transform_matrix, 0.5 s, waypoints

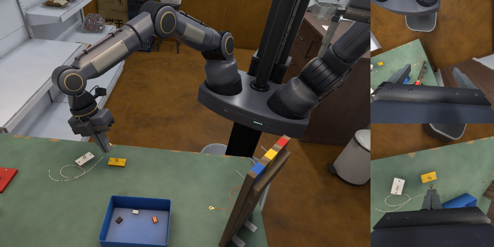R 628 -304 89, -3 34 -94, -31 89 34, 2. L 396 205 440, 0 0 -100, 0 100 0, 110. Base. Camera 976 101 634, -69 -31 -65, -47 88 8
right matrix: -0.951 -0.306 -0.032 0.628 -0.298 0.890 0.344 -0.304 -0.077 0.337 -0.938 0.089; gripper: 0.002
left matrix: -1.000 0.000 -0.002 0.396 0.000 1.000 0.000 0.205 0.002 0.000 -1.000 0.440; gripper: 0.110
base: 0.000 0.000 0.000

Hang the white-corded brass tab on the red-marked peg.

right matrix: -0.977 0.215 -0.005 0.613 0.167 0.774 0.610 -0.247 0.135 0.595 -0.792 0.131; gripper: 0.000
base: 0.000 0.000 0.001
